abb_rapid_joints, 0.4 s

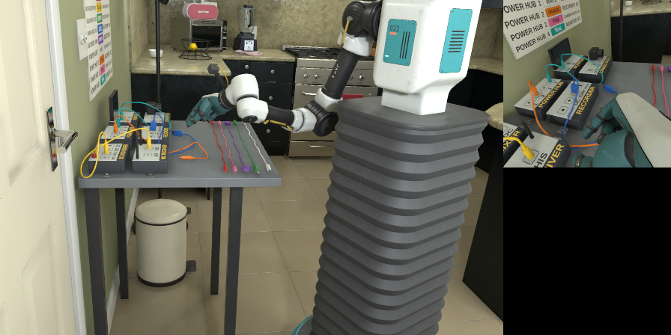R joints 0 19 108 -35 -88 125, 422 -466 978, 63 -29 -72, -38 -92 5, 10, tips 15 29 124, 15 64 125, 6 44 74, -10 40 66, -22 39 60. Torso joints 415. Base. Camera 1056 767 1338, -55 -76 -34, -82 56 6
MoveAbsJ [0.3,19.2,107.8,-34.8,-88.3,124.9], vmax, fine, tool0;
g_MoveTo 10.0;
Set_thumb [14.8,29.0,124.3];
Set_index [15.1,64.1,125.0];
Set_middle [6.3,43.8,73.9];
Set_ring [-9.9,39.9,66.1];
Set_little [-21.6,39.0,59.7];
Set_torso [415.4];
Set_base [0.0,0.0,0.0];

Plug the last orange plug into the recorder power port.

MoveAbsJ [-0.7,13.4,96.0,-42.0,-81.0,138.5], vmax, fine, tool0;
Set_index [14.8,64.7,125.1];
Set_middle [6.2,43.7,74.0];
Set_ring [-10.0,40.0,65.8];
Set_little [-21.3,39.1,59.2];
Set_base [0.2,-0.1,0.0];
